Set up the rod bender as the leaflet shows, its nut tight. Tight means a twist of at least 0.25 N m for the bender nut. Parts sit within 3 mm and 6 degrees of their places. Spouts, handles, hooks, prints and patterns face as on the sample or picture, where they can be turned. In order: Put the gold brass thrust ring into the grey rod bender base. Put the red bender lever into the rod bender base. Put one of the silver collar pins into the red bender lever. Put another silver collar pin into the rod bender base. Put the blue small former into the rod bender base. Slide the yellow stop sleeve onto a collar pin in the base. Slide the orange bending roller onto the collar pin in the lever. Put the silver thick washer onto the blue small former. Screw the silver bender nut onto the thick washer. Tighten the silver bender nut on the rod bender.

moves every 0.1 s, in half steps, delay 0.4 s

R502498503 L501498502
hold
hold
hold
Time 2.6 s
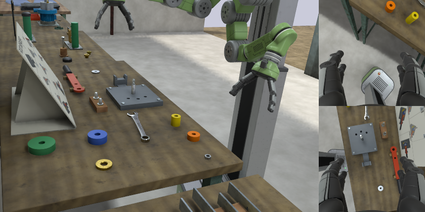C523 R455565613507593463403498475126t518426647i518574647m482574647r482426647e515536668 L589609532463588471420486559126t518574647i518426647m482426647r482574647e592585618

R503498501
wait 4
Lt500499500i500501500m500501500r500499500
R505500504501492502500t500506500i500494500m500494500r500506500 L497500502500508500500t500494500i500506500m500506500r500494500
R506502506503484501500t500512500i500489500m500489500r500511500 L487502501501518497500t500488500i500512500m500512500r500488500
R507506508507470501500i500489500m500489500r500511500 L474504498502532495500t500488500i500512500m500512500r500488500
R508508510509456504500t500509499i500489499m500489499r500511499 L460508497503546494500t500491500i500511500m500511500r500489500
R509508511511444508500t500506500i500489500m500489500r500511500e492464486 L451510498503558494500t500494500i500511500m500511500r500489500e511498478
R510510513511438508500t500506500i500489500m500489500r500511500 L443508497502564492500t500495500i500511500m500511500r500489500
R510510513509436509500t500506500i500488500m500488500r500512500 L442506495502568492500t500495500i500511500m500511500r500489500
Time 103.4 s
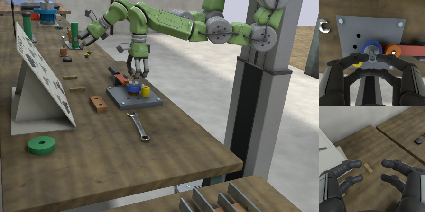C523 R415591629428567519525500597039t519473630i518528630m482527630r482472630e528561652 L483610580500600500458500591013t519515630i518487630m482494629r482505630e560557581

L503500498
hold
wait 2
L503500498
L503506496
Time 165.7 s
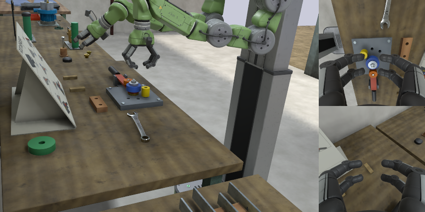C523 R415591629428567519525500597039t519473630i518528630m482527630r482472630e528561652 L486594563500600500406500466030t519523631i518477631m482477631r482523631e558558574

hold
hold
hold
hold
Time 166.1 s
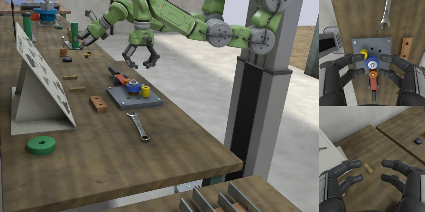C523 R415591629428567519525500597039t519473630i518528630m482527630r482472630e528561652 L486594563500600500406500466030t519523631i518477631m482477631r482523631e558558574

done
